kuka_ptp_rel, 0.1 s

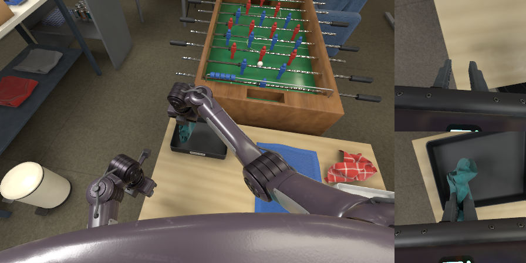R joints 34 -7 -29 58 -36 -83 84, 575 9 155, 16 -5 -99, -34 -94 -1, 9. L joints -22 -7 4 112 -40 -92 4, 318 169 107, -3 -6 -100, -50 -86 7, 30. Torso joints 878. Base. Camera 124 -4 814, 52 -4 -85, -7 -100 0

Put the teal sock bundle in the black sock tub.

R: PTP_REL {A1 0.26, A2 1.20, A3 -0.50, A4 -1.96, A5 0.99, A6 3.76, A7 -1.10}
R: GRIP(4.5)
L: PTP_REL {A1 -0.05, A2 0.02, A3 -0.03, A4 0.05, A5 0.00, A6 0.02, A7 0.03}
